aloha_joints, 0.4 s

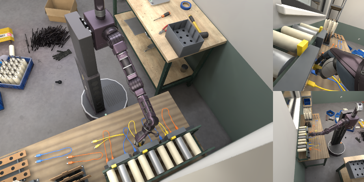R joints 6 57 108 29 -63 -66 112, -59 -758 911, -7 -42 -90, -99 16 0, 9, tips 6 31 103, 17 53 106, 0 54 105, -9 36 47, -18 35 43. Torso joints 761. Base. Camera -337 -966 2232, 31 38 -87, 86 -51 8
[0.108, 0.986, 1.888, 0.500, -1.104, -1.148, 1.949, 0.12, 0.006, 0.031, 0.103, 0.017, 0.053, 0.106, 0.000, 0.054, 0.105, -0.009, 0.036, 0.047, -0.018, 0.035, 0.043, 0.761, 0.000, 0.000, 0.000]

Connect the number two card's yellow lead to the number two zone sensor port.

[0.181, 0.897, 1.858, 0.734, -1.083, -1.195, 1.816, 0.24, 0.005, 0.027, 0.103, 0.016, 0.058, 0.106, -0.002, 0.058, 0.106, -0.009, 0.036, 0.047, -0.018, 0.034, 0.044, 0.761, 0.000, 0.000, 0.000]
